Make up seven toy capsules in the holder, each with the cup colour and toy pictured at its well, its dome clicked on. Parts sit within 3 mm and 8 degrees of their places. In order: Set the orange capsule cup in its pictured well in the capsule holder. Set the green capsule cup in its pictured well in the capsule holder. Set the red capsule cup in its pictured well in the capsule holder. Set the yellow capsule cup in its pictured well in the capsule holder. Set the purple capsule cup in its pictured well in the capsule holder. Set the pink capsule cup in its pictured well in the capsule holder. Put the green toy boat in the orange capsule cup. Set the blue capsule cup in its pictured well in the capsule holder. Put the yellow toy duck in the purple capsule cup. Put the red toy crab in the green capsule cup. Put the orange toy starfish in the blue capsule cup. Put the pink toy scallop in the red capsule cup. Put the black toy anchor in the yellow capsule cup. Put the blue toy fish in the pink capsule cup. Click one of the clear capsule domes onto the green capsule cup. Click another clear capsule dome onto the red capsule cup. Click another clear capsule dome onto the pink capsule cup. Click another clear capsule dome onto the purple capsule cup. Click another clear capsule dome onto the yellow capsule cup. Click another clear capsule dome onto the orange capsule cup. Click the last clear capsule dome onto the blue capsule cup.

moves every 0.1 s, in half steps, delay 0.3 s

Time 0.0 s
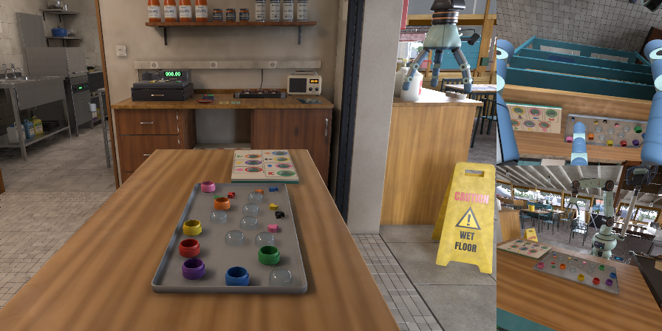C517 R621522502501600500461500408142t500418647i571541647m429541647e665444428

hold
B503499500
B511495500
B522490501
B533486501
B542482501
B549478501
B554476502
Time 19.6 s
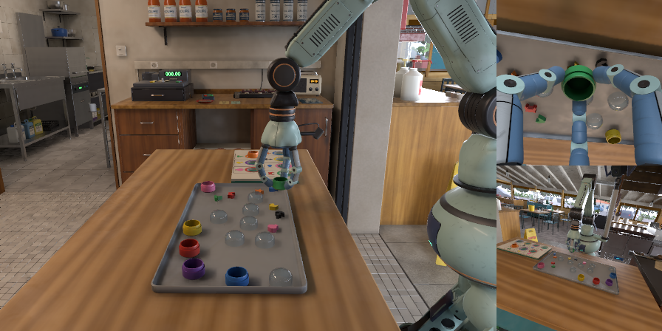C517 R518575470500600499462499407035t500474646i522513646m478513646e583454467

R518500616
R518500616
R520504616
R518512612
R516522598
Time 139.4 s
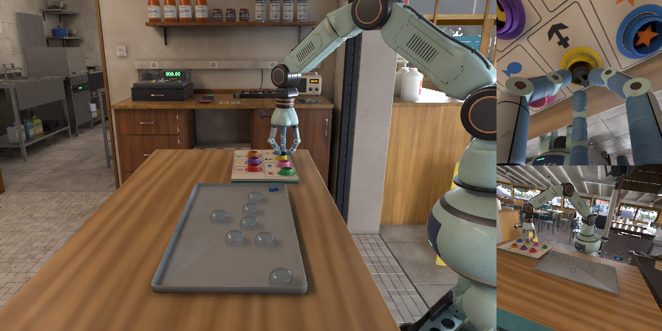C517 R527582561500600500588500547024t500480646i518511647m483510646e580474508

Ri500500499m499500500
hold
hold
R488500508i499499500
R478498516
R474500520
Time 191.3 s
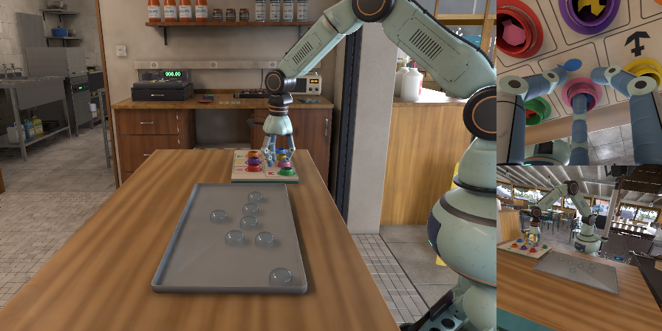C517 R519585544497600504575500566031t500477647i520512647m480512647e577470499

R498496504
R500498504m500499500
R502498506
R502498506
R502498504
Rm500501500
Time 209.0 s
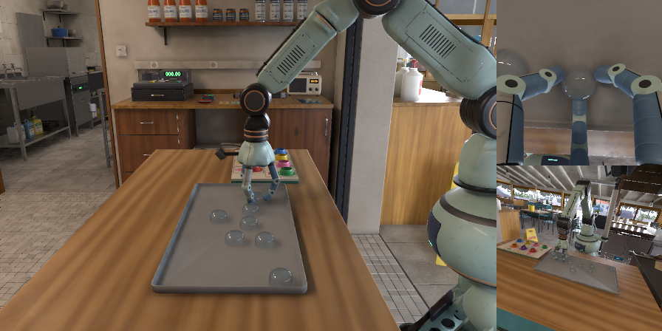C517 R502590478501600500545500589037t500473647i523514647m477513647e566469471

hold
hold
R500486500
R502468502
R506446508
R512432520
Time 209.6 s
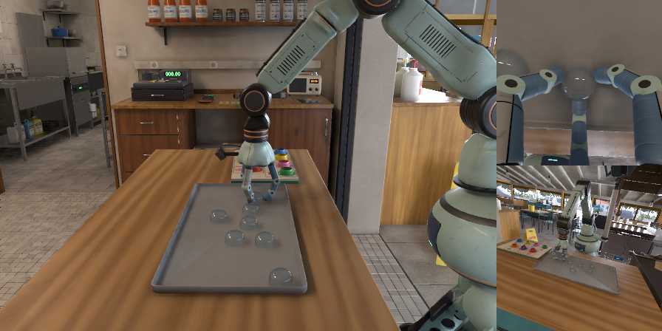C517 R502590478501600500545499589036t500474646i523513646m478513646e567469471

R527442549
R541462577
R548482593
R552494599
R554500601
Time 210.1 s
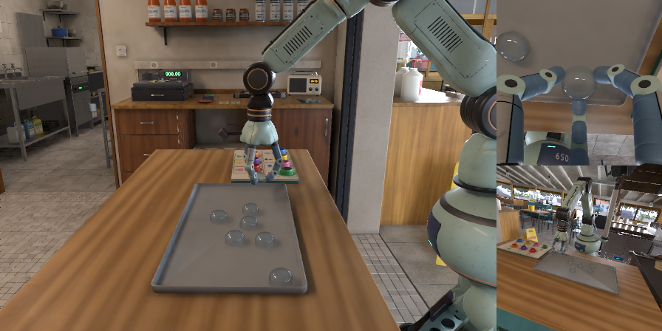C517 R506576486500600500545500589036t500474646i523513646m478513646e576460474

R554502599
R550506593
R544510583
R531516559
R517518532
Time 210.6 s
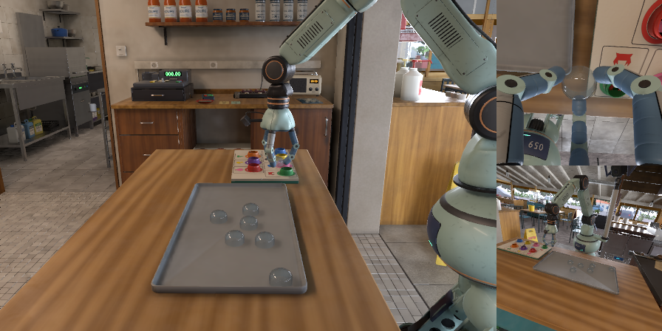C517 R520575512500600500545500589036t500474646i523513646m478513646e583458484

R506514512i495496498
R502508504
R500504500
hold
hold
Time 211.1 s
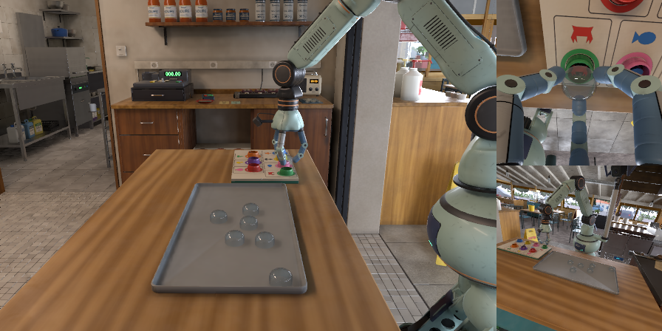C517 R526579523501600500545500589036t500474646i523513646m478513646e583460489

R500512500
R502524500
R502522500
R500510500
R500506500
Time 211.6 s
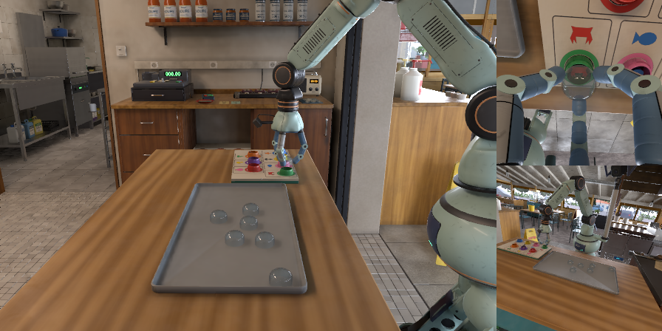C517 R526580524501600500545500589036t500474646i523513646m478513646e583460489

R500506500
hold
hold
hold
R500506500t500509497i490494496m510494496
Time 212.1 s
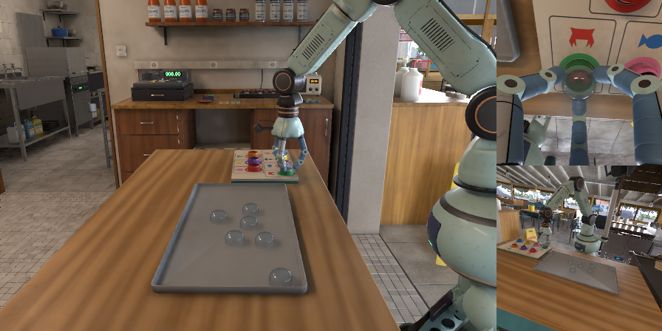C517 R526584524501600500545500589036t500474647i523513646m478513646e581462490

R500514500t500513495i485491493m515491493
R500514500
R500514500
hold
R500510500t500509497i489494496m511493496
R500502500t500503499i496498499m504498499
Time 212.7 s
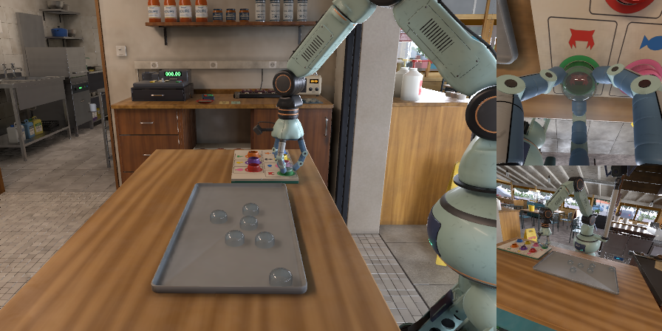C517 R526585524500600500545500589035t500474646i522512646m479512646e581462490

R500496500t500499500i501500500m499501500
R500496500t500497500i503501500m497501500
Rt500495500i504502500m496502500
hold
Rm497502500
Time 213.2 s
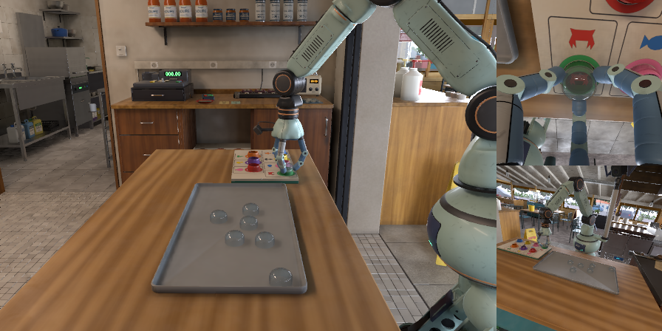C517 R527584523501600500545500589037t500473646i523513646m478513646e581462490

Rt500498500i502501500
Ri501501500m498501500
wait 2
R500484500i501501500
R498466494t500499500m499501500
R487452470
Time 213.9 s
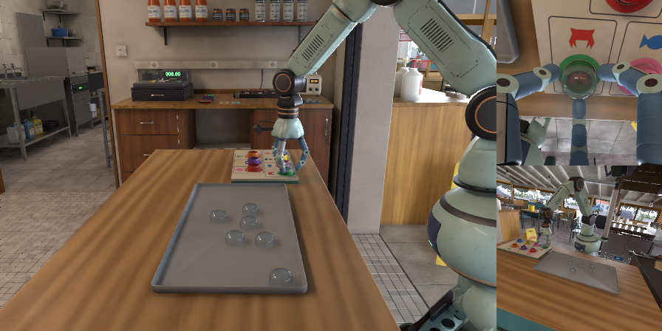C517 R527584523501600500545500589048t500467646i528516646m472516646e581462490

R475448442500498500500
R462462415500496500500
R456484399500496500500
R454496393498496500500
R452500391498494500500
